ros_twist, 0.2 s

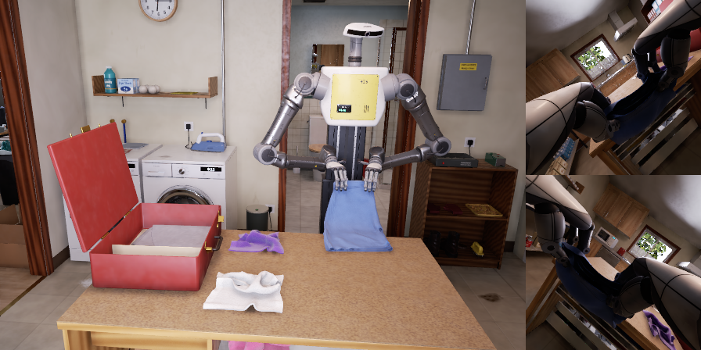R 226 -41 148, 47 12 -88, 85 21 48, 0, tips 18 48 132, 27 62 137, 7 61 136, -11 54 131. L 225 82 147, 46 -12 -88, -85 21 -48, 0, tips 19 -51 131, 25 -65 137, 7 -62 136, -11 -54 131. Base. Camera 2144 -264 729, -96 -8 -27, -9 100 1

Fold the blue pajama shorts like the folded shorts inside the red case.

right_twist: {linear: {x: 0.058, y: 0.000, z: 0.054}, angular: {x: 0.02, y: -0.05, z: 0.00}}
right_gripper: {position: 0.000}
right_thumb: {thumb_x: 0.000, thumb_y: 0.000, thumb_z: 0.000}
right_index: {index_x: 0.000, index_y: 0.000, index_z: 0.000}
right_middle: {middle_x: 0.000, middle_y: 0.000, middle_z: 0.000}
right_ring: {ring_x: 0.000, ring_y: 0.000, ring_z: 0.000}
left_twist: {linear: {x: 0.058, y: -0.002, z: 0.053}, angular: {x: 0.00, y: -0.03, z: 0.00}}
left_gripper: {position: 0.000}
left_thumb: {thumb_x: 0.000, thumb_y: 0.000, thumb_z: 0.000}
left_index: {index_x: 0.000, index_y: 0.000, index_z: 0.000}
left_middle: {middle_x: 0.000, middle_y: 0.000, middle_z: 0.000}
left_ring: {ring_x: 0.000, ring_y: 0.000, ring_z: 0.000}
cmd_vel: {linear: {x: 0.000, y: 0.000}, angular: {z: 0.00}}
